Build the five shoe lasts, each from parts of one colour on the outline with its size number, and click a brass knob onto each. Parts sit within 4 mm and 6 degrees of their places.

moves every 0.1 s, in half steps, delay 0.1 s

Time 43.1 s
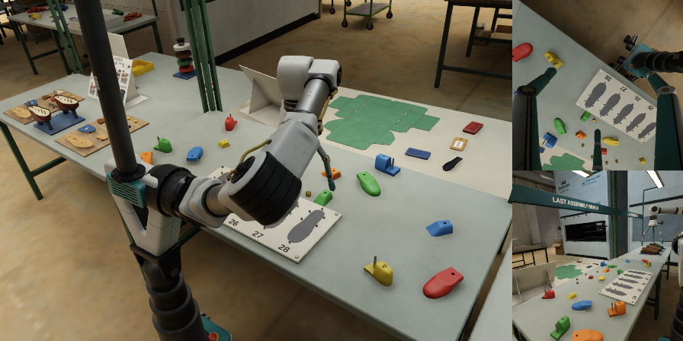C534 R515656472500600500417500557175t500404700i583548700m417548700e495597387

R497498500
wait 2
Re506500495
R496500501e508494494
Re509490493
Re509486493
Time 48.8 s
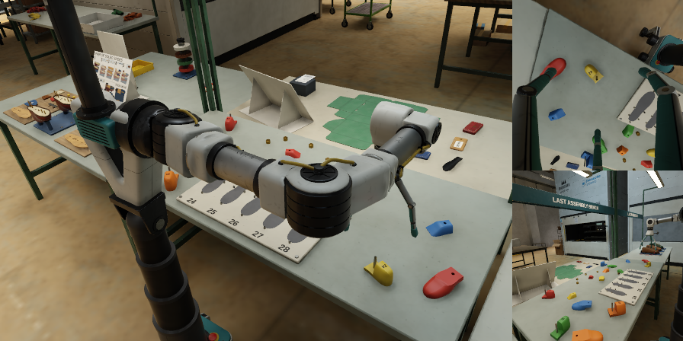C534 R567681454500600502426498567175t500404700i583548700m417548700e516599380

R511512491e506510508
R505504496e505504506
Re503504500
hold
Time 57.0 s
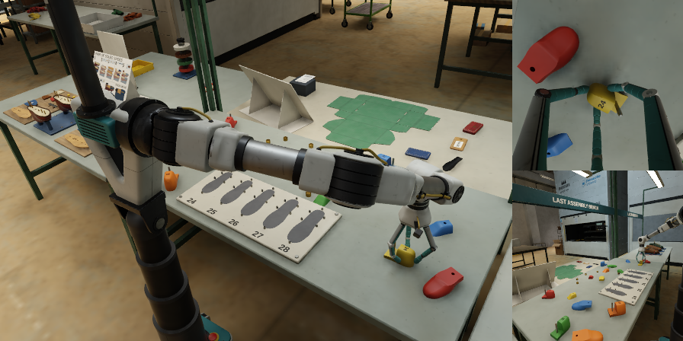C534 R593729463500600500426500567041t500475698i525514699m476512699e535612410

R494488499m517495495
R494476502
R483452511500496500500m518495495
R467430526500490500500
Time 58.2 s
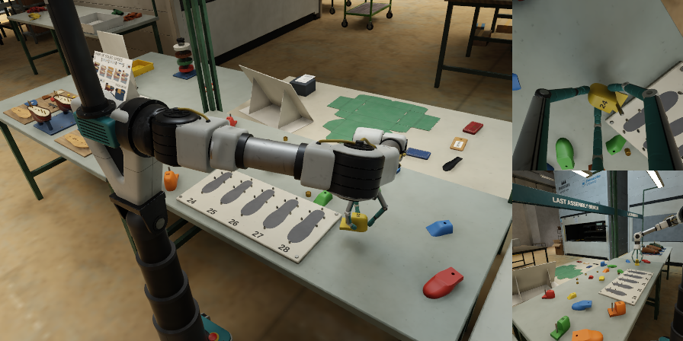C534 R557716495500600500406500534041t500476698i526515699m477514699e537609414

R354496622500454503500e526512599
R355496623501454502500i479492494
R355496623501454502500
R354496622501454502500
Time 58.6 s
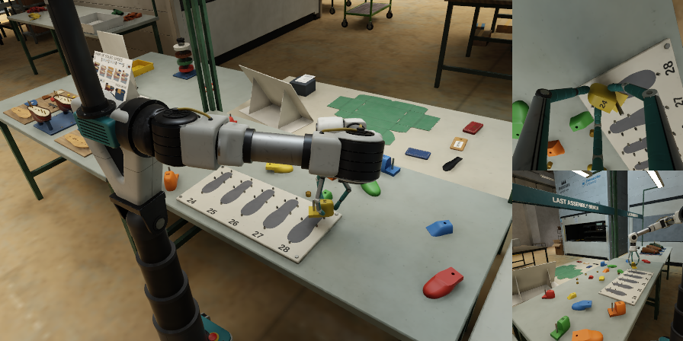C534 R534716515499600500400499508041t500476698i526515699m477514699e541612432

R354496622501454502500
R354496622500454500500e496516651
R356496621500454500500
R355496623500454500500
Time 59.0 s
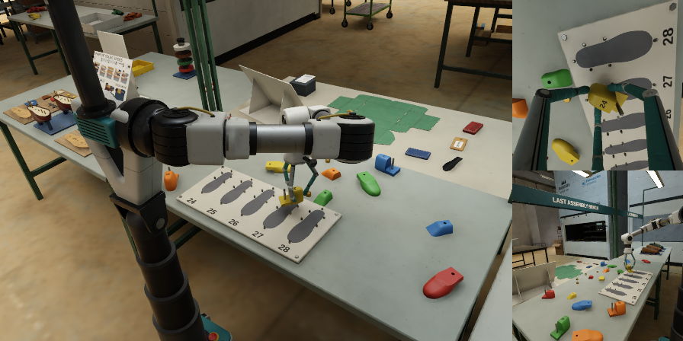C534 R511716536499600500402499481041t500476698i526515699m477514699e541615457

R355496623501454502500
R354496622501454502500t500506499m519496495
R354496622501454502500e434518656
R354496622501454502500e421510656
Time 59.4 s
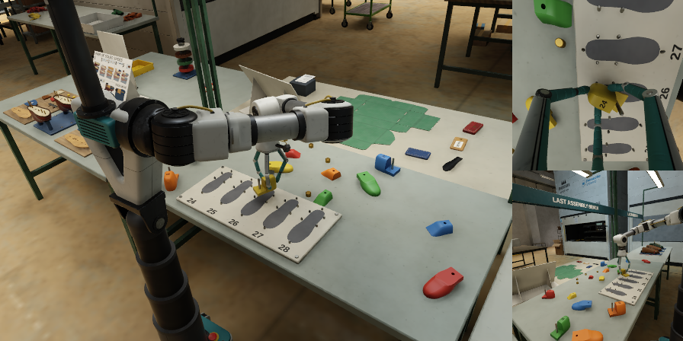C534 R487716556498600499410498456041t500476698i526515699m477514699e533618485

R355496623501456502500i479493494e409512650
R357496622501456502500t500505499
R362496616503456500500
R370498607503458500500
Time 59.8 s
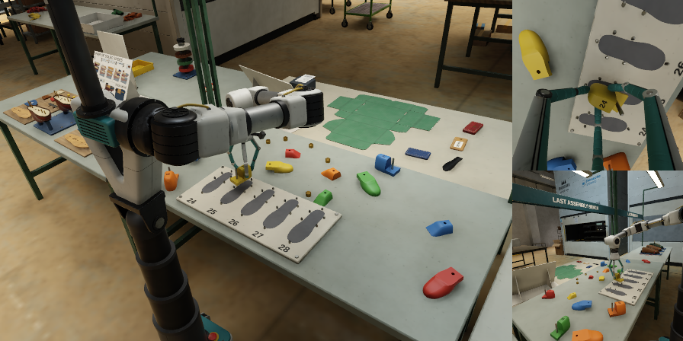C534 R464716577498600498424497435041t500476699i526515699m477514699e517620509

R394500588503466500500
R419506566502476499500i479494494
R450516539502486499500
R472524519500492500500m519496494
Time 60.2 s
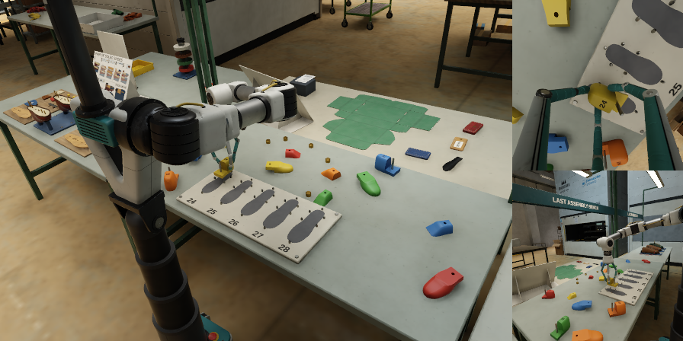C534 R449717589499600498436498423041t500476699i526515699m477514699e503622522

R489522506
R497516502
Rt501504499
hold
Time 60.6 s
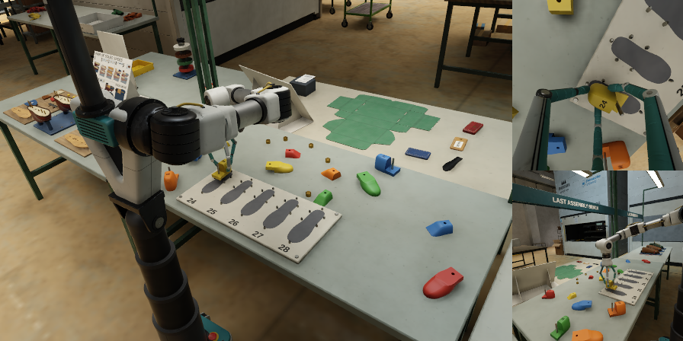C534 R448720590498600498437497422041t500476698i526515699m477514699e501625522

R497498500502500499500
hold
Ri479494494
hold
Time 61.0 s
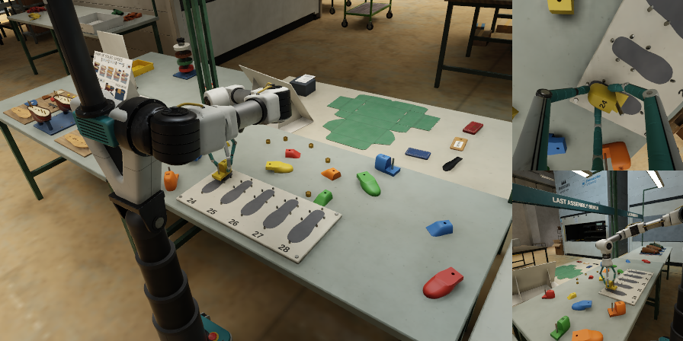C534 R448720590499600499437498422041t500476698i526515699m477514699e501625522

hold
R496498498t501504499
Rt501504499
Rt501504499
Rt501504499
R497498500t501504499i478494494
Rt501504499
Rt501504499
Ri479494494m519496495
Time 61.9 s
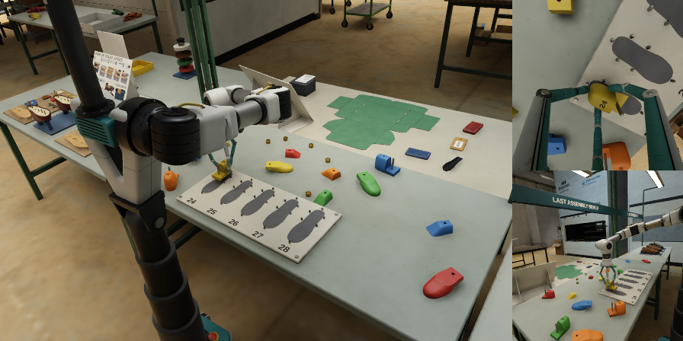C534 R448721590499600499437498422041t500476698i525516699m477514699e501625523

R497498500500502500500
R497498502497504500500t501503499
R497498505497506500500
R497498505499506498500
R495500504499504498500i478494494
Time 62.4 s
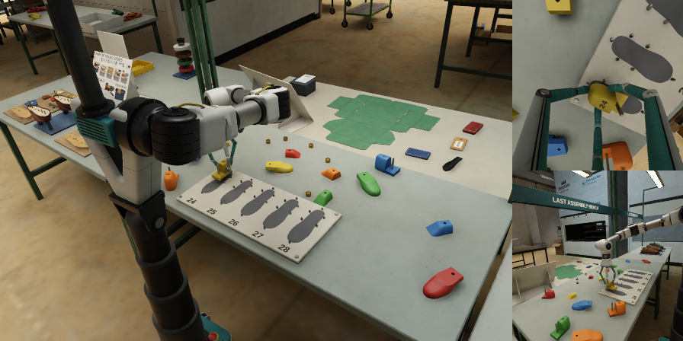C534 R448721591499600498435497424041t500476698i525516699m477514699e500625523

R496504501
R497508500
R497512500i479494494
R499512498
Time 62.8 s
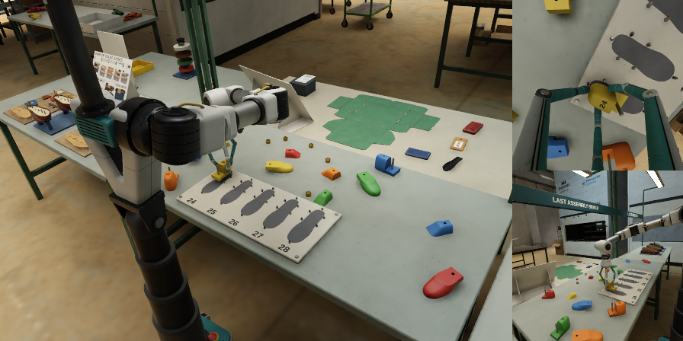C534 R448722591499600497434497425041t500476698i525516699m477514699e499626524

R497512500
R497512500
R497512500
R497510500
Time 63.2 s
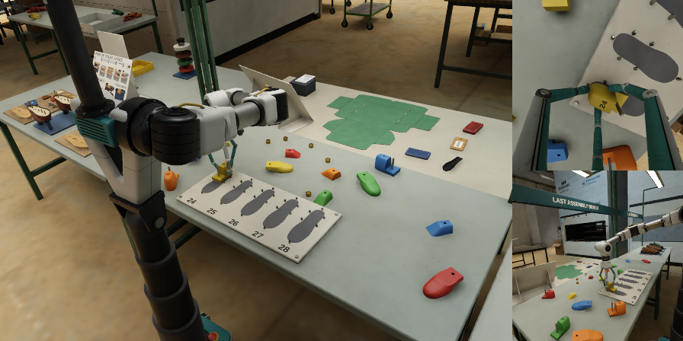C534 R448725591499600497434497425041t500476698i525516699m477514699e498627524

R499508498
R499508498
R499508498
R497498500
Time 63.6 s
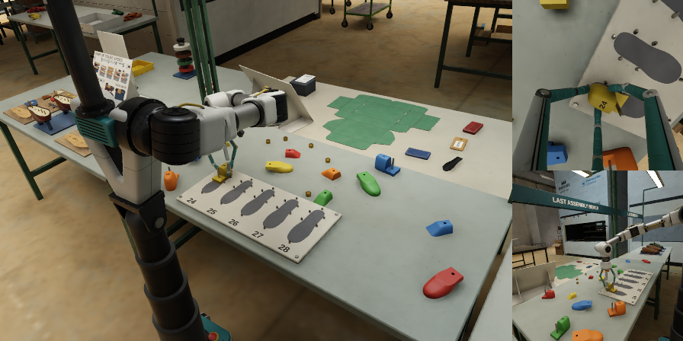C534 R448726591499600497434497425041t500476698i525516699m477514699e498628524

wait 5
Ri481494495m517496496
Rt500501500i491497498m508498498
Rt500499500i501500500m499500500
Rt500499500i501501500m499501500
Rt500498500i501501500m499501500
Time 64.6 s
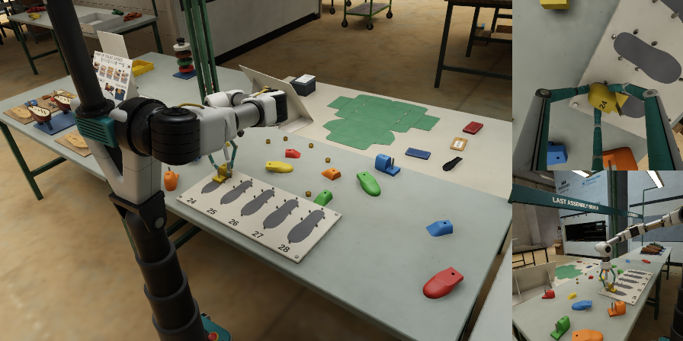C534 R448726591499600497434497425045t500474698i528516699m475514699e498628524

Rt500498500i501501500m499502500
Rt500496500i503502500m497502500
Rt500492500i505503500m495503500
Rt500493501i504502500
Rt500495501i501500500
hold
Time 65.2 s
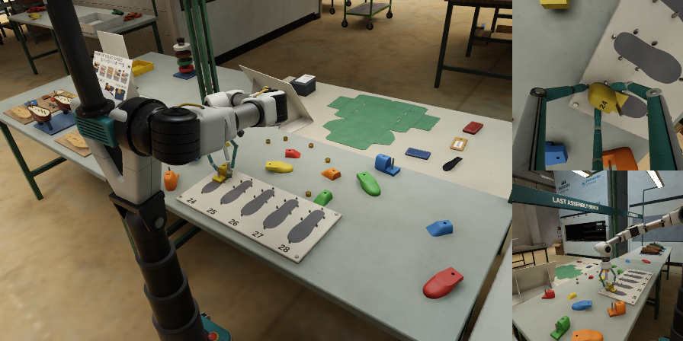C534 R448726591499600497434497425058t500465699i532519699m470518699e498628524

R499492498
R499482498
R499460498
R497438500t500498500i501500500m498501500
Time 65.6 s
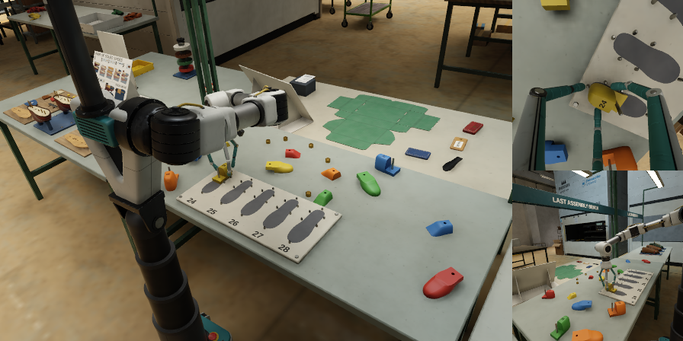C534 R448724591499600497434497425058t500465699i531518699m470518699e499626523

R500434500500496500500t500492500i506503500m493504500
R506444501500488500500t500489500i509505500m491505500
R520464500500468500500
R537480502500446500500
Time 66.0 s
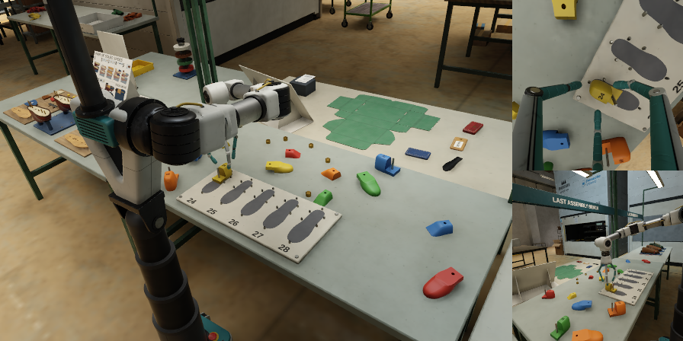C534 R449714591499600498439498420077t500455699i539522699m462522699e501621523

R556492504502420499500
R572496507502398499500
R582498507502384499500
R586498506500376500500
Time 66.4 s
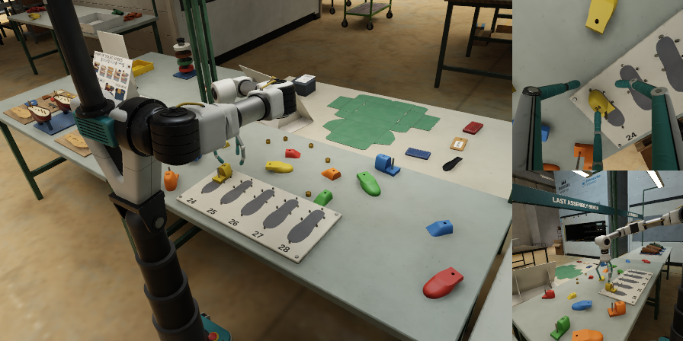C534 R460713592501600498487498401079t500454699i540523699m461523699e506620520

R588498505500374500500
R589498507500374500500
R589498507500372500500
R589498507500372500500
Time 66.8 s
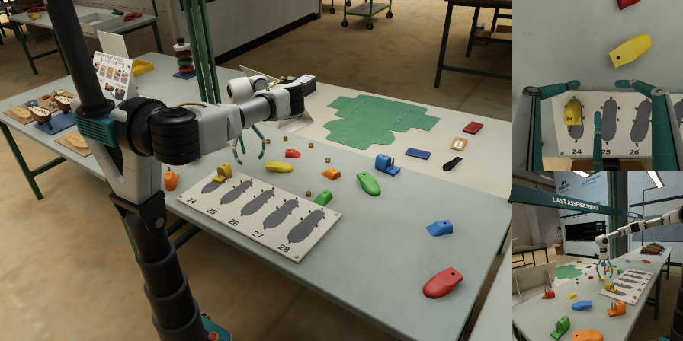C534 R476714594501600499555498416079t500454699i540523699m461523699e511619516

R587498508501372502500
R589496507501374502500
R587498508501374502500
R588498505500374500500
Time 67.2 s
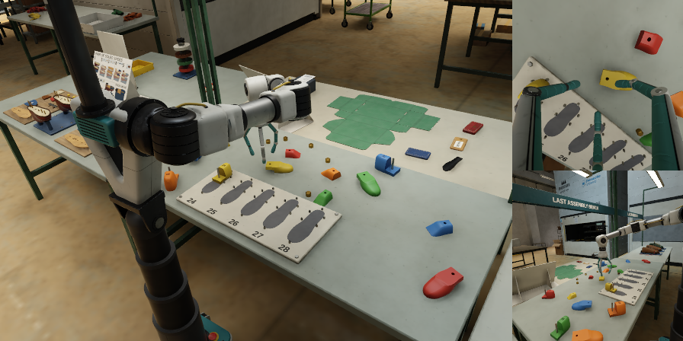C534 R490713595501600500596499473079t500454699i540523699m461523699e515618512

R581506506500382500500
R571516506500396500500
R554530504500420500500
R535542503500444500500
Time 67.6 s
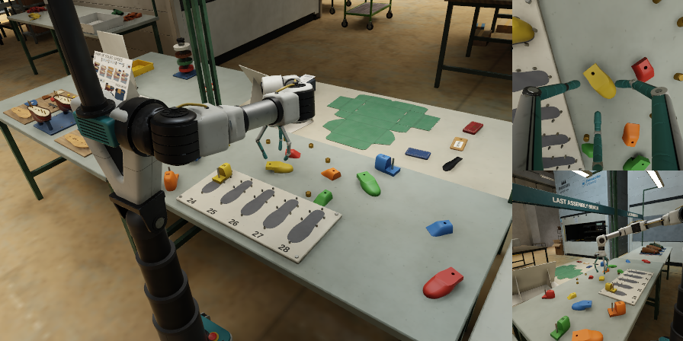C534 R503716596500600500594500533079t500454699i540523699m461523699e516620510

R518540501499468498500
R506530501
R500516500
hold
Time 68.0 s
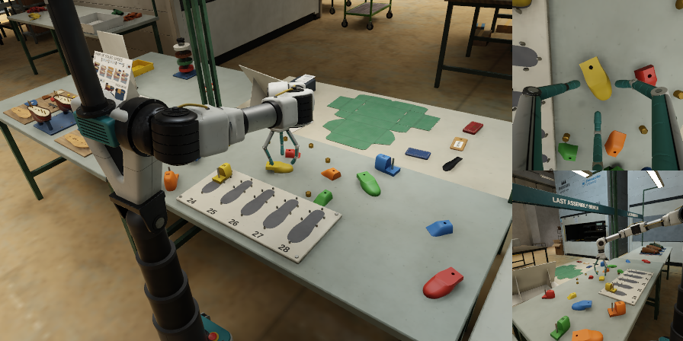C534 R506722596500600500589500546079t500454699i540523699m461523699e515623511

hold
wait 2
R496500501
R494504502501498502500
R494508502
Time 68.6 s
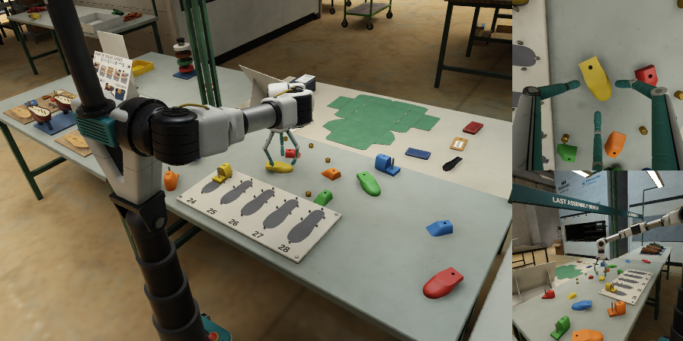C534 R506722596500600500589500546079t500454699i540523699m461523699e514624511

R496512501
R496512501
R497514500
R497512500
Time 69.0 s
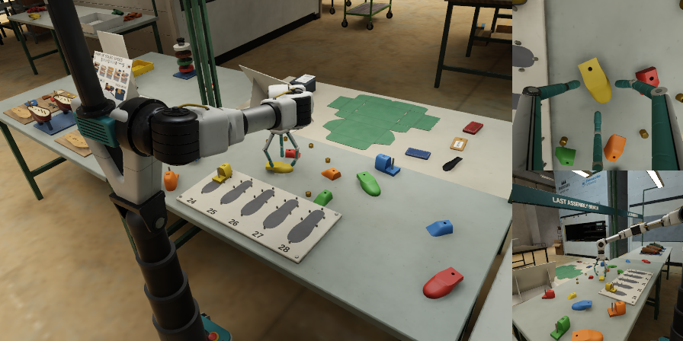C534 R505725597500600500588500547079t500454699i540523699m461523699e514625511

R497512500
R497512500
R497512500
R499512498
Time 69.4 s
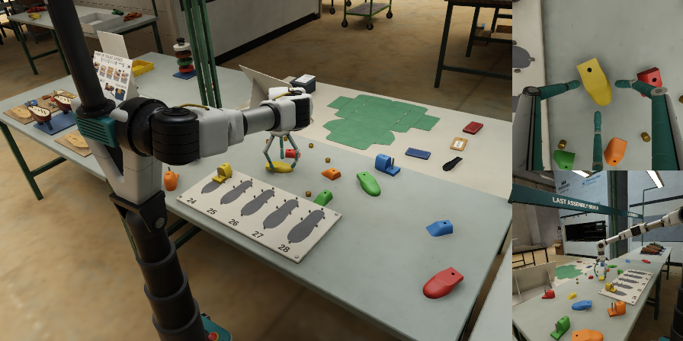C534 R505727597500600500588500547079t500454699i540523699m461523699e513627512

R499512498
R498514497
R496514498
R496514498
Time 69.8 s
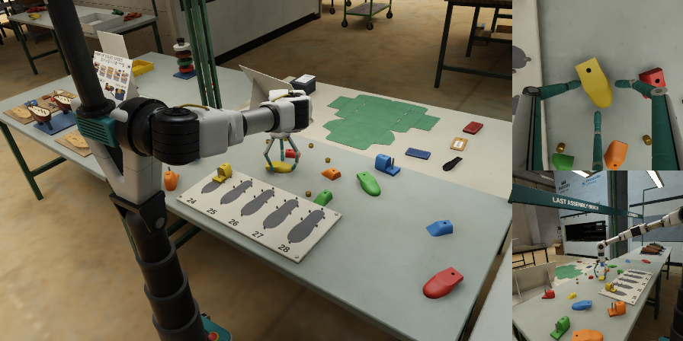C534 R506730597500600500588500547079t500454699i540523699m461523699e512628512

R497512500
R497512500
R497512500
R497510500
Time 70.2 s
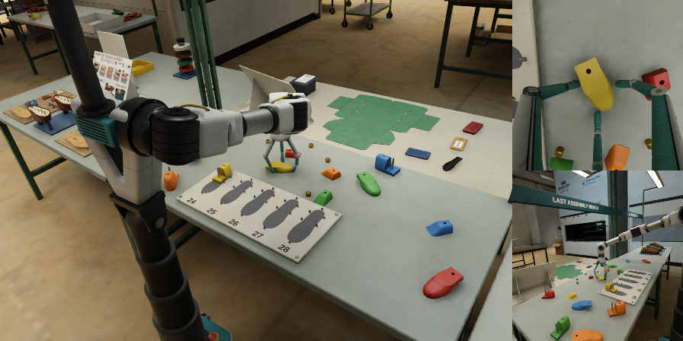C534 R505732597499600500588500547079t500454699i540523699m461523699e511629512

R497510500
R497498500
Rm500501501
Ri500500501
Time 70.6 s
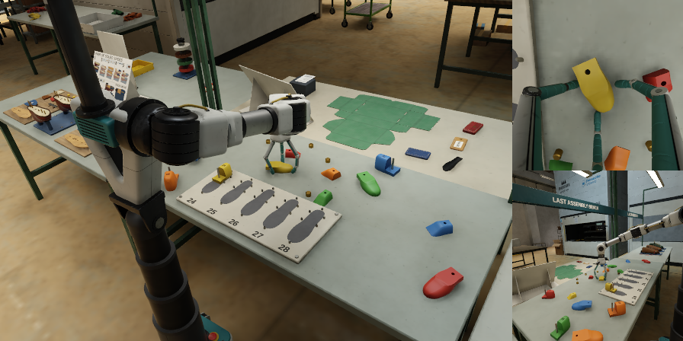C534 R506733597500600500588500547079t500454699i540523699m460523699e511630513

hold
Rm499501501
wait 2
R498498497
Rm500501500
R499496496t500506500i495497500m505497500
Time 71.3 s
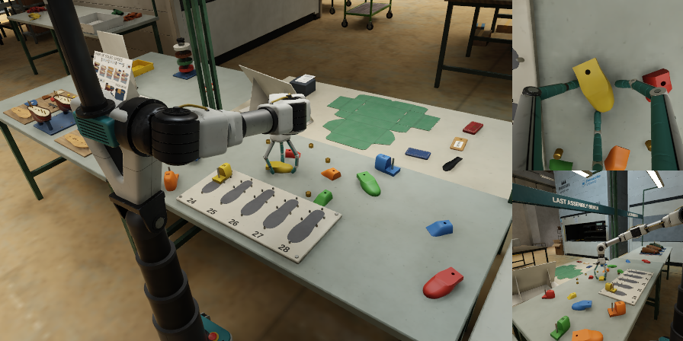C534 R505733597500600500588500547079t500454699i540523700m461523700e511630512

Rt500512500i490494500m510494500
Rt500512500i489494500m510494500
Rt500511500i490494500m510494500
R497498500t500503499i493496498m505497498
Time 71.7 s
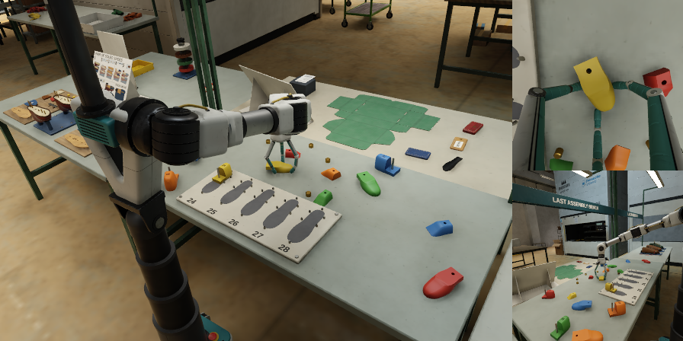C534 R506733596500600500588500547063t500464700i534520701m467519700e511629512

Rt500507498i487492496m511494497
Rt500511497i482489495m515492496
Rm515494497
Ri483489496
Rt500510498i484489496m515495497
R496492498
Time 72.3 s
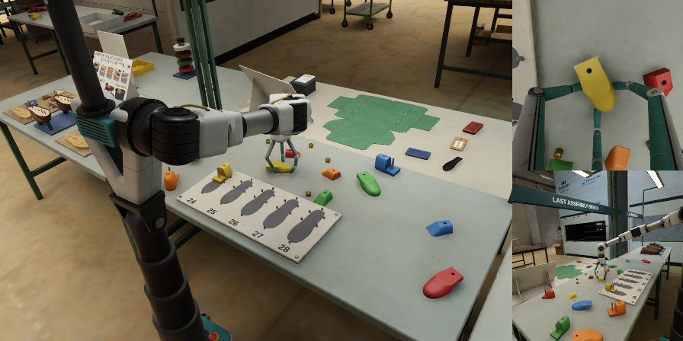C534 R506733596500600500588500547061t500464699i533520700m468517699e511630512

R496484498499502498500
R489462496499508498500
R478434494500516500500
R453410486502534499500
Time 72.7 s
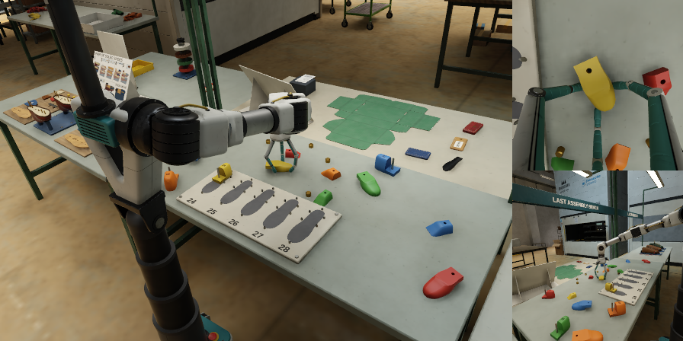C534 R505730596500600500589500545061t500464699i534520700m469518699e513627512

R427396475500556500500
R397406466500580500500
R377430459500598500500m515496497
R360458454500610500500
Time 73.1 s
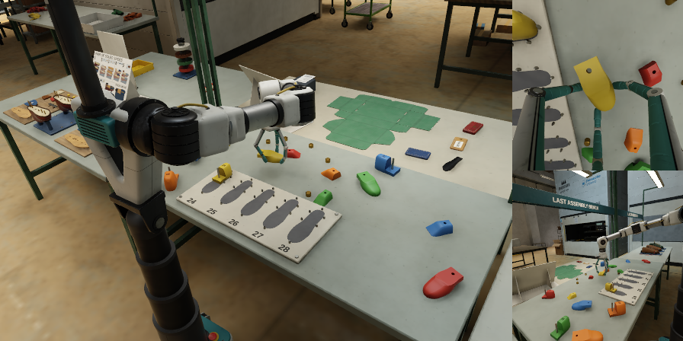C534 R493715593500600501599500513061t500464699i534520700m469518699e517618509

R355478451498618501500
R352490451498620501500
R352496451498620501500
R351498452500620500500
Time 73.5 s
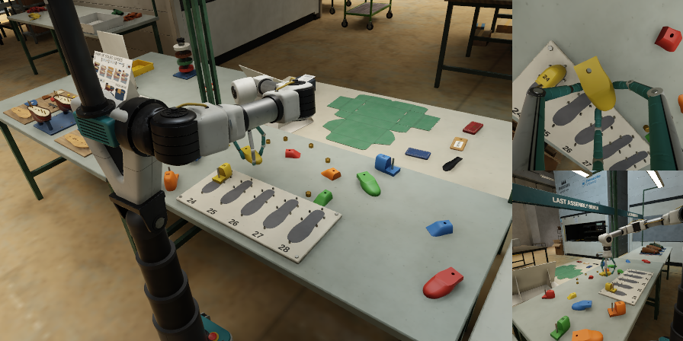C534 R470711585501600500587500450061t500464699i535519699m470519699e515618512

R353498452500620500500
R357498454500616500500
R367498457498610501500
R388500463498592501500
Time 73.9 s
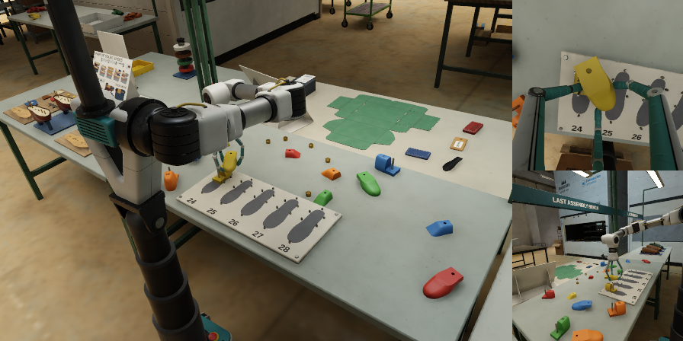C534 R446711577501600500538500407061t500464699i535519699m470519699e508621518

R415504473498570501500
R444510480500546500500
R469516489500526500500
R485518494
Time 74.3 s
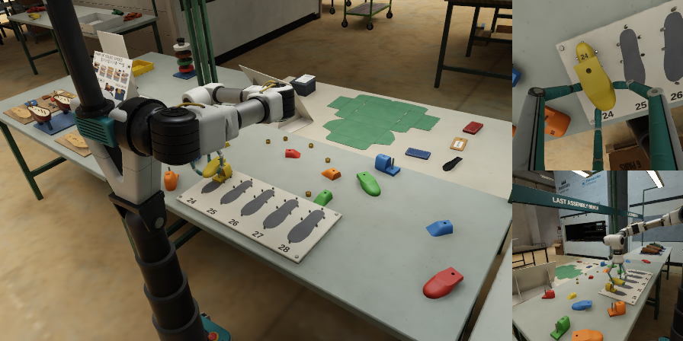C534 R433712573500600499500499400061t500464699i535519699m470519699e503624521

R493514498
Rt501509498i482491496m513495497
R497502500
hold
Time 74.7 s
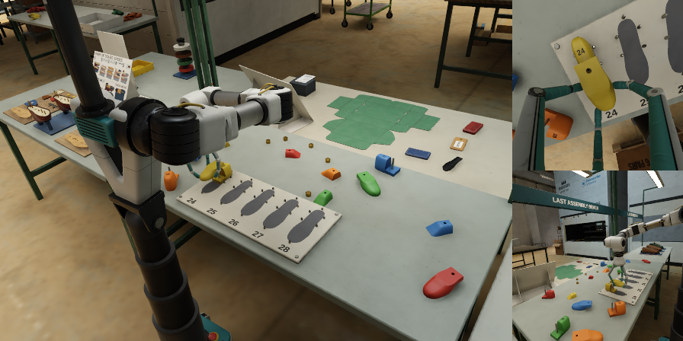C534 R432715573500600499497499400061t500465699i534520699m469519699e502625521

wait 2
R496498501499502498500
R491498502499504498500
R490500503499506498500
R491502505
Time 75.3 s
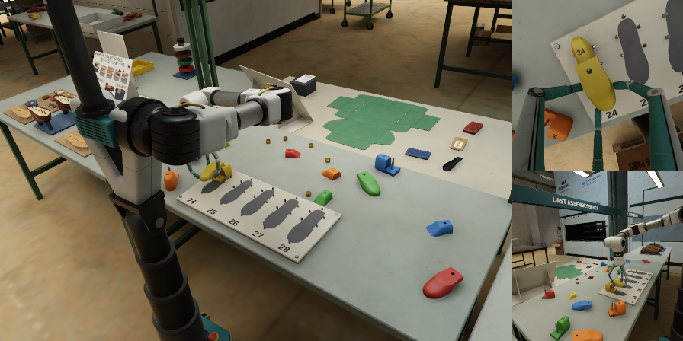C534 R431715573500600499495499400061t500465698i534520699m469519699e501625522

R494504502
R496506501
R496510498
R497510500
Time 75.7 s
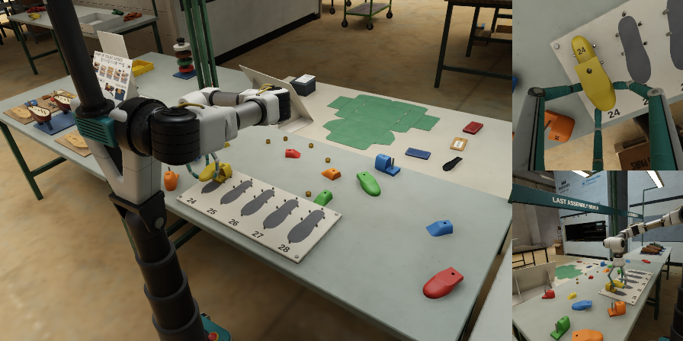C534 R431716573501600499494499400061t500465698i534520699m469519699e500626523

R497512500
R497512500
R496512498
R496512498t501508499m513496498
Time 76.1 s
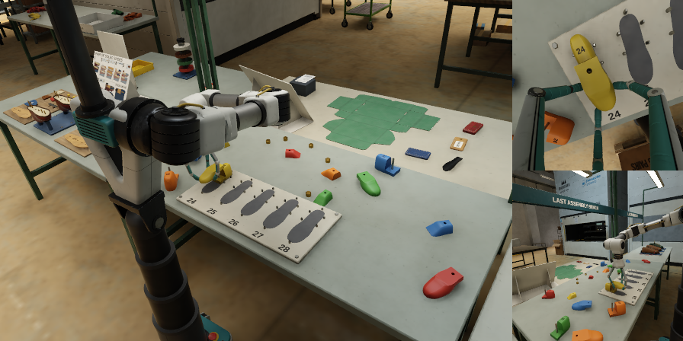C534 R431718573501600499494499400061t500465698i534520699m469519699e500627522

R497512500
R497512500
R497512500
R499512498
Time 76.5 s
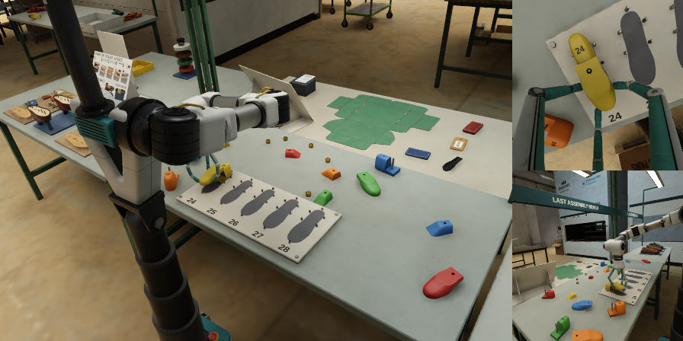C534 R431721573500600499494499400061t500465699i534520699m469519699e500628522

R499512498
R499512498
R497512500
R497512500
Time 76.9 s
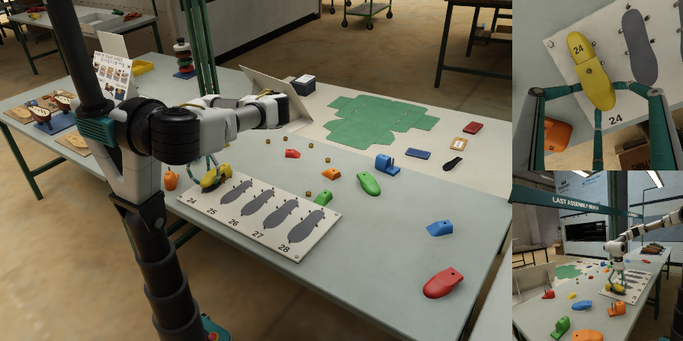C534 R431723573501600499494499400061t500465699i534520699m469519699e499630522

R497512500
R497512500
R497512500
R497512500
